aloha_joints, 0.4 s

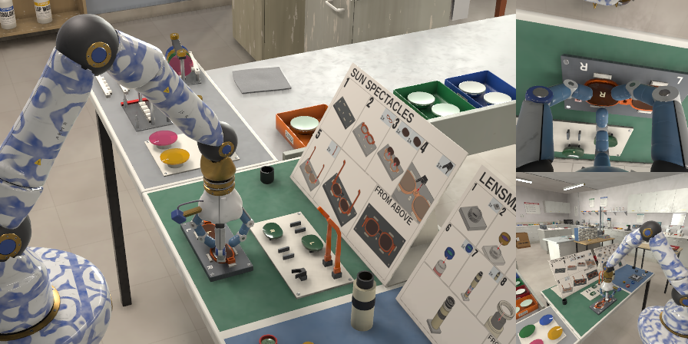R joints -14 30 -3 115 2 36 -60, 468 84 24, 0 0 -100, 34 94 0, 30, tips 0 -23 132, 19 11 133, -21 12 132. Torso joints 541. Base. Camera 96 -1145 1033, 29 79 -54, 94 -35 -1
[-0.243, 0.516, -0.047, 2.000, 0.036, 0.628, -1.053, 0.21, 0.000, -0.023, 0.132, 0.019, 0.011, 0.133, -0.021, 0.012, 0.132, 0.541, 0.000, 0.000, 0.000]

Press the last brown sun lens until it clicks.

[-0.242, 0.529, -0.045, 2.001, 0.037, 0.614, -1.053, 0.12, 0.000, -0.019, 0.132, 0.015, 0.008, 0.130, -0.016, 0.009, 0.130, 0.541, 0.000, 0.000, 0.000]
